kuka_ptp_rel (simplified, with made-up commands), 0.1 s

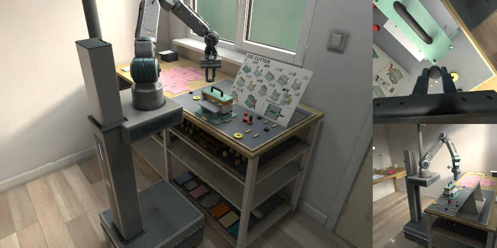R joints -53 39 -65 124 50 49 83, 462 9 186, 0 0 -100, -80 61 0, 23. Torso joints 588. Base. Camera -490 -985 738, 53 67 -52, 78 -63 -2

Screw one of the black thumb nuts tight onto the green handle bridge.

PTP_REL {A1 -0.54, A2 1.31, A3 -1.42, A4 0.41, A5 1.74, A6 0.98, A7 6.52}
GRIP(0.0)
